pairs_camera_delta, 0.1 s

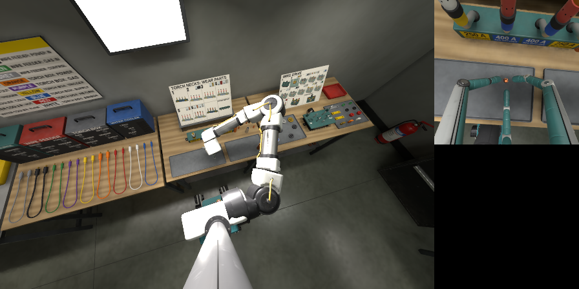R -44 42 1090, -7 9 99, 98 18 6, 31, tips 0 -22 200, 19 11 199, -19 11 200. Base. Camera 1080, 0 -40 -92

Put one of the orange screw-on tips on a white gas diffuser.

position x=-1 y=-1 z=+0 rotation rx=-8.9 ry=+0.9 rz=-5.9 grip=+1 thumb thumb_x=+0 thumb_y=+0 thumb_z=+0 index index_x=+0 index_y=+0 index_z=+1 middle middle_x=+0 middle_y=+0 middle_z=+0 | base forward=+0 left=+0 turn_left=+0.0
